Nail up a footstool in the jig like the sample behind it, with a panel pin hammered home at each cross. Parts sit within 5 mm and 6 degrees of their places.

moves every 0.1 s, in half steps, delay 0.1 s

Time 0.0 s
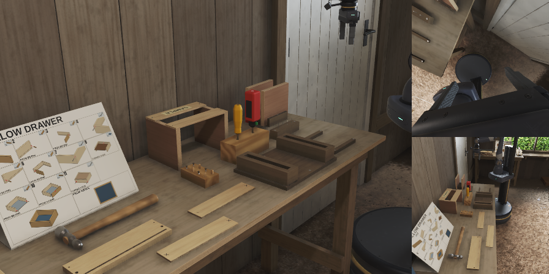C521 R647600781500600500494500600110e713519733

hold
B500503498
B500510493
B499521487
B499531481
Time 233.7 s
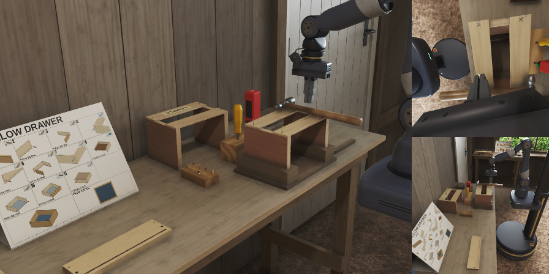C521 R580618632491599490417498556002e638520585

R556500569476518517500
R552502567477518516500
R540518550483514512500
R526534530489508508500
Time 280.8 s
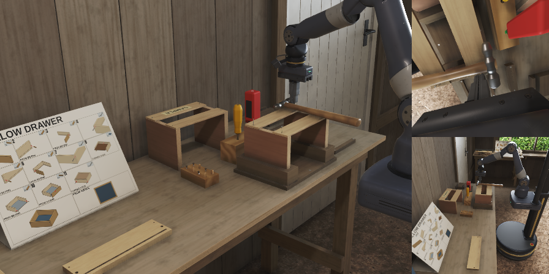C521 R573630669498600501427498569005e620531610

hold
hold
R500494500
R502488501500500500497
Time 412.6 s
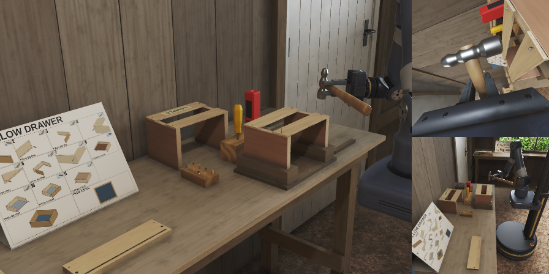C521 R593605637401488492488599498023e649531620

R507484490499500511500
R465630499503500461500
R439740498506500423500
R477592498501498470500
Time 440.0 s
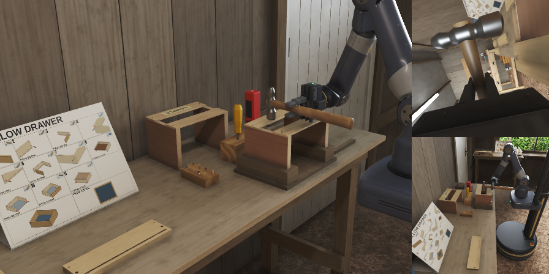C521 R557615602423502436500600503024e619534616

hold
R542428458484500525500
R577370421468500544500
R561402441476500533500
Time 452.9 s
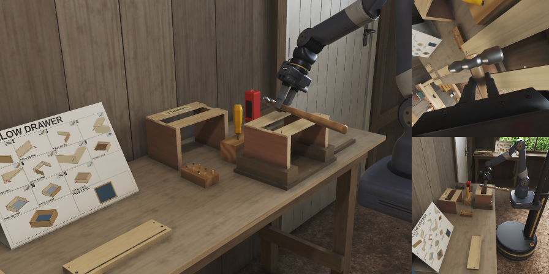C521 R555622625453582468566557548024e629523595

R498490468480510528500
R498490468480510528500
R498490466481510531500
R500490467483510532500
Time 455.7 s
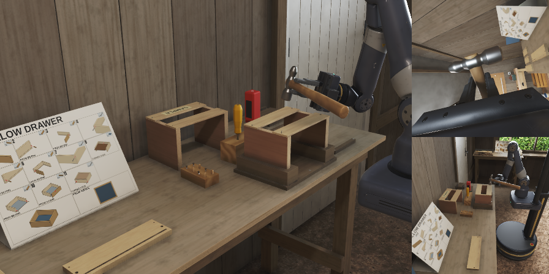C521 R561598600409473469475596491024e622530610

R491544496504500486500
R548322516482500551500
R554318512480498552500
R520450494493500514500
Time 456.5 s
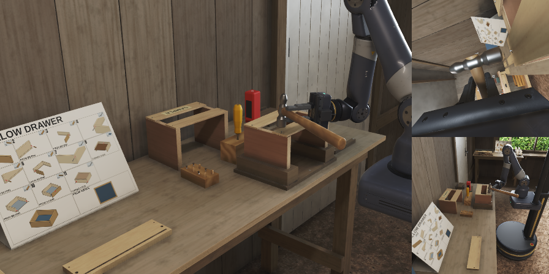C521 R555622598405499468499600499026e610538617

R554314512479500554500
R522450495493500514500
R468630489512502461500
R442738483524500427500
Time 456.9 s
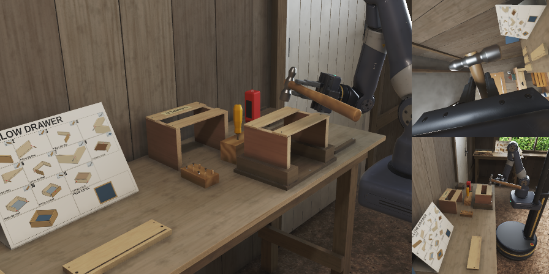C521 R562598599409473469475596491024e621530610

R485562495505498480500
R542334513485500546500
R534372523488500530500
R485546517508500473500
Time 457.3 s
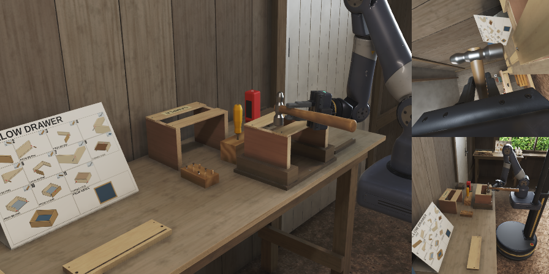C521 R558607599407483469484598494024e618533613

R465590517511500463500
R486538507
hold
hold
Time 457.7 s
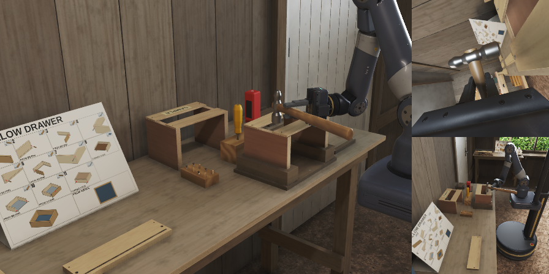C521 R555616602405499468499600498024e618533613

hold
R543424489490500531500
R577360481481500555500
R561394487485500541500
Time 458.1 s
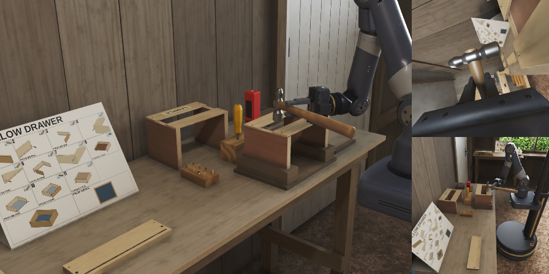C521 R559610601406490468491599495024e620532612

R516486494498500510500
R463636489514500460500
R440736482524500427500
R485568495506498478500
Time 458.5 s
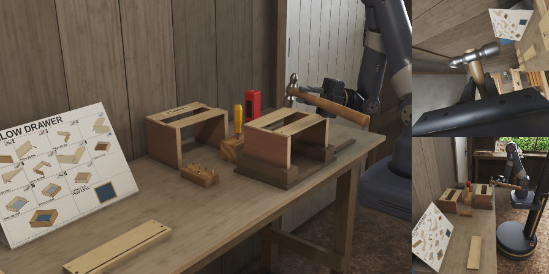C521 R561617598405493468494600496024e612539620

R547330513483500550500
R558302512480500557500
R530418497
R476594491507500472500
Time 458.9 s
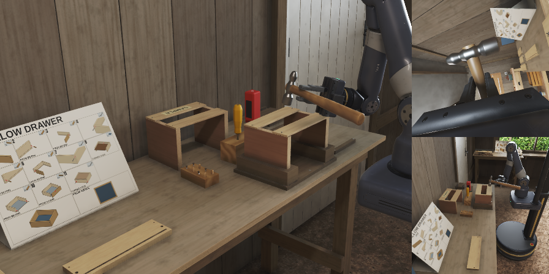C521 R566598599409474469475596491024e624529611

R437734483523500429500
R468632489513498459500
R531378508488500534500
R545326526481500544500
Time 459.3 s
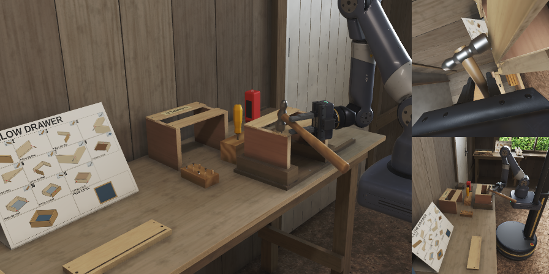C521 R560620597405496468496600498024e618535617

R500486529502498492500
R463588531512500461500
R476558517
R496512503503500495500
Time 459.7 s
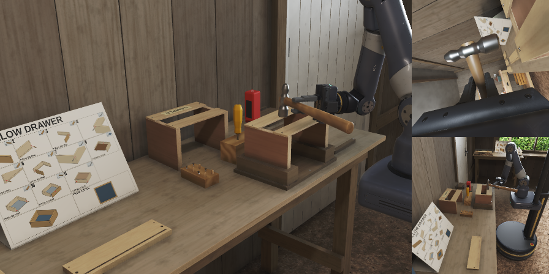C521 R560614603405496468497600497023e621532614

hold
hold
hold
R524422474492500531500
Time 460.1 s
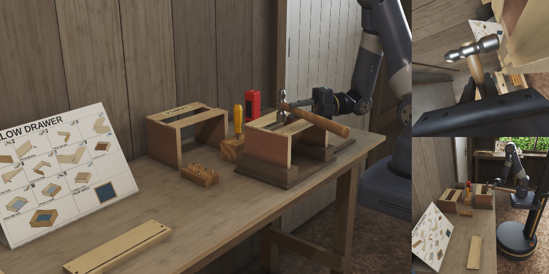C521 R560616603405499468500600498023e621532614

R543358452483500558500
R536394462488500543500
R509486486498500510500
R467630491512500461500
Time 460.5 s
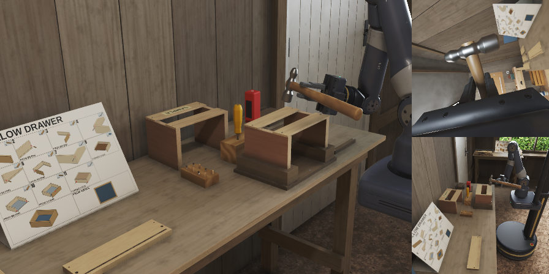C521 R566597596409472469474596490023e623529609

R441740485524500427500
R479596492509500471500
R540352510487500542500
R540336528485500541500
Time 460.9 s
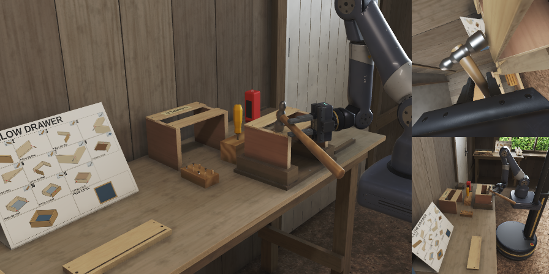C521 R558624594405499468500600499025e610540619

R487508541505498485500
R458590542512500461500
R477552520506502478500
R499508502
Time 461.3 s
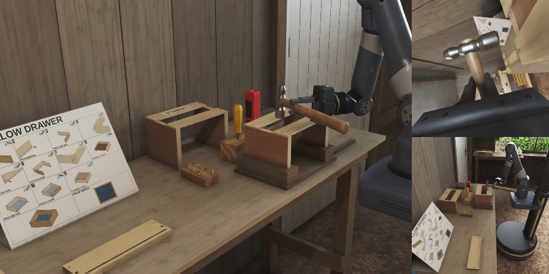C521 R558615602405497468497600497023e620532614

R503496499502500501500
hold
hold
R503496499504500502500
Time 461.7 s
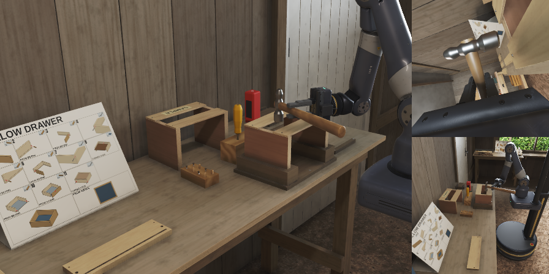C521 R558616602405499468500600498023e620532614

R497492496516496499500
R491486496529492496500
R489482495535492497500
R489484495536492495500
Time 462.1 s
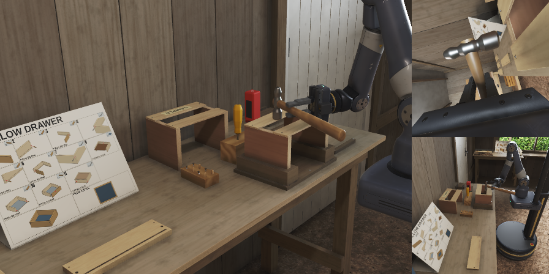C521 R557615602406505465501600509023e622529609

R489484495536492495500
R489484495536492495500
R490486498535492497500
R490484498537492497500
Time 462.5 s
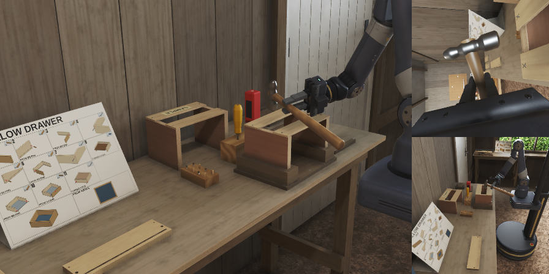C521 R554612600409518462504593536023e629523597

R490484498537492496500
R488484497536492495500
R490484498535494497500
R490484498535492497500
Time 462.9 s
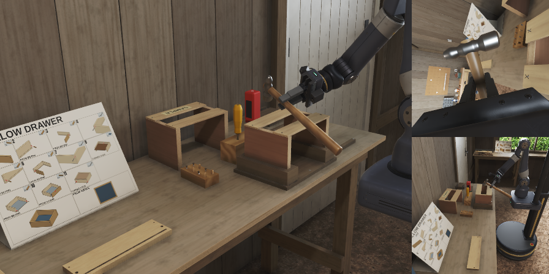C521 R551609600413532463504580560023e636520587

R490484498536492495500
R489484499536492495500
R489482499535492497500
R488482501535492497500
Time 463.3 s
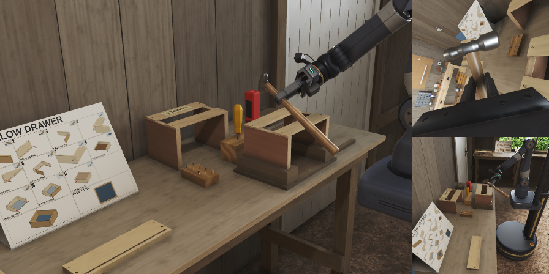C521 R549606599416545468503561579023e643519579

R491482500535492497500
R491482500535492497500
R488482501536492495500
R488482501536492495500
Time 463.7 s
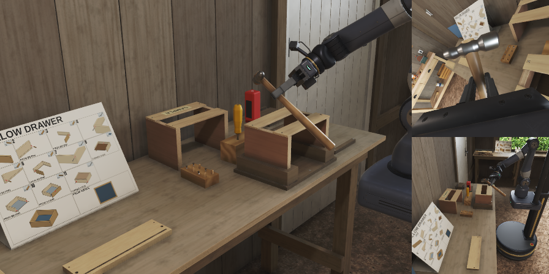C521 R546603599420555476499538593023e648519574

R488482501535492497500
R490482502535492497500
R488482501535492497500
R488482501535492497500
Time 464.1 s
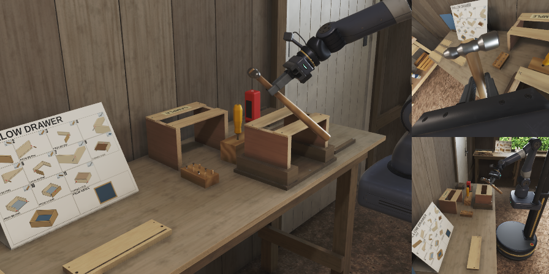C521 R543600599424564488494512599023e652519572

R487484500536492495500
R487484500534492494500
R487486500534492494500
R484488501536492495500
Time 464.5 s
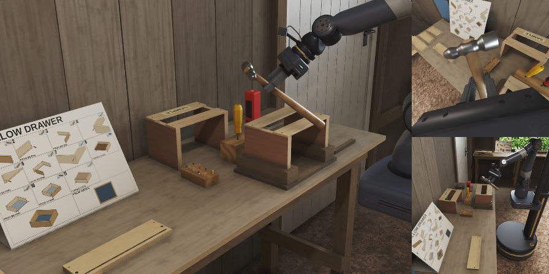C521 R540597599427569501487485598023e654519573

R482490500536490495500
R480490500534490494500
R480494500534490494500
R477498498535490492500
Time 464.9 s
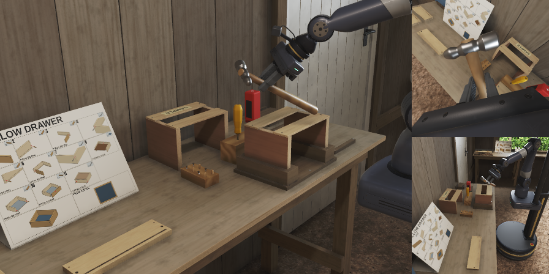C521 R535595599431571514479461590023e652519574

R475506497533490491500
R469512496534490489500
R463526494533490487500
R456538490531490486500
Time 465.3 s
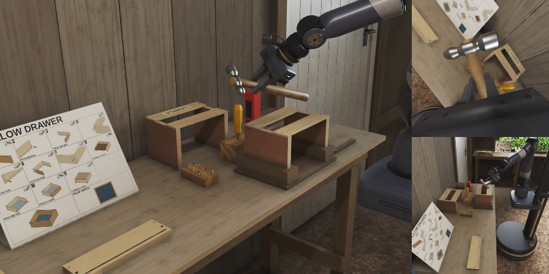C521 R529597598434570527468442575023e644519575

R450550489530490483500
R446556488528488482500
R444556487526488482500
R446554488526490482500
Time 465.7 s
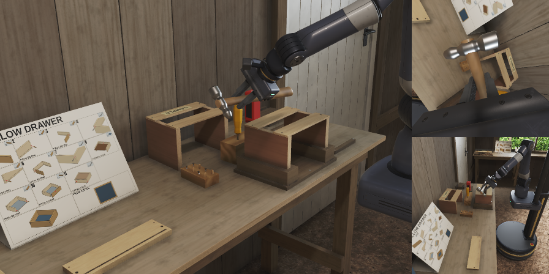C521 R518608595441571539455432557023e625522574

R456546490525492485500
R467534491519494489500
R485514495509496495500
hold
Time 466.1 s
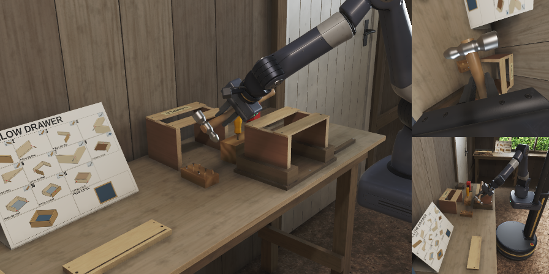C521 R508619593448570548443429541023e607528571

hold
R502496501
B500501500
B502508500
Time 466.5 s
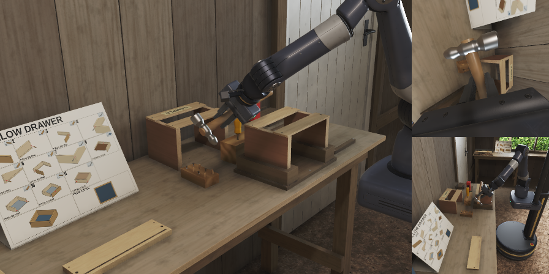C521 R507620592448570549442429540023e606529571

B505520500
R499498497500500500500 B507535500
R499498497 B510547501
B511554501
